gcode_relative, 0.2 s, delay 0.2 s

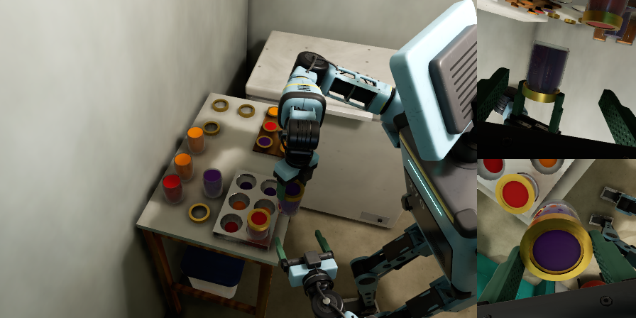R 450 -108 245, 1 0 -100, -88 -47 -1, 70. L 457 18 195, 6 -98 -20, 100 6 0, 100. Base. Camera 687 484 1054, -10 -66 -74, -99 14 1

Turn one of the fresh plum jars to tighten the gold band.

T1 G91 G1 X4.2 Y18.8 Z3.4 A-0.2 B0.0 C14.0 S57.7
T2 G91 G1 X1.7 Y-22.9 Z0.0
